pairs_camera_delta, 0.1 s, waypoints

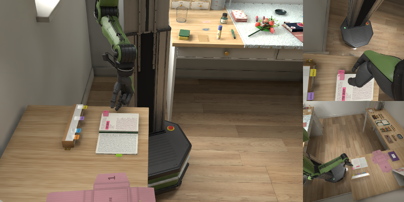R -145 21 1277, -37 92 -12, 34 26 90, 13, tips 15 27 124, 16 66 126, 6 44 75, -10 40 66. Base. Camera 827, 3 -80 -60

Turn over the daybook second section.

position x=+0 y=+3 z=+0 rotation rx=+0.1 ry=+0.0 rz=-0.1 grip=-1 thumb thumb_x=-1 thumb_y=+0 thumb_z=+0 index index_x=+0 index_y=+0 index_z=-1 middle middle_x=+0 middle_y=+0 middle_z=-1 ring ring_x=+0 ring_y=+0 ring_z=-1 | base forward=+0 left=+0 turn_left=+0.0
